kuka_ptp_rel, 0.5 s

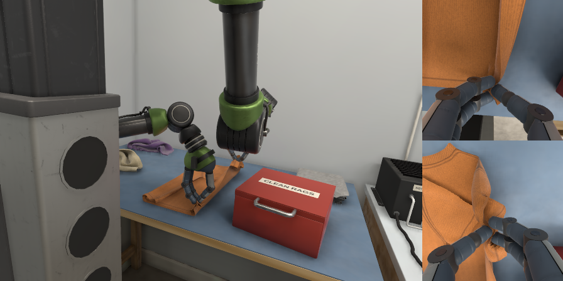R joints -4 19 84 40 -97 102, 580 -116 91, 0 0 -100, -1 -100 0, 0, tips 0 -9 145, 12 4 146, -12 4 146. L joints -49 -10 111 27 -71 137, 288 -87 49, 0 0 -100, -1 -100 0, 0, tips 0 6 146, 12 -5 147, -12 -5 147. Torso joints 678. Base. Camera -326 -361 397, 90 36 -25, 39 -92 7

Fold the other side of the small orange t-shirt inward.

R: PTP_REL {A1 -4.65, A2 0.71, A3 -2.36, A4 -0.81, A5 4.17, A6 2.45}
L: PTP_REL {A1 2.68, A2 -2.34, A3 1.40, A4 1.41, A5 -0.39, A6 -2.91}
